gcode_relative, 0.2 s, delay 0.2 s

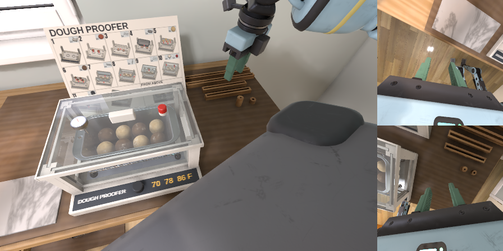R 423 -384 224, 11 3 -99, 16 -99 -1, 42. L 432 409 213, 9 -2 -100, -17 -99 1, 45. Base. Head -36 52. Camera 165 -44 507, 50 -36 -79, -58 -81 0

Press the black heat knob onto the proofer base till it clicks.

T1 G91 G1 X0.9 Y-4.5 Z-2.9
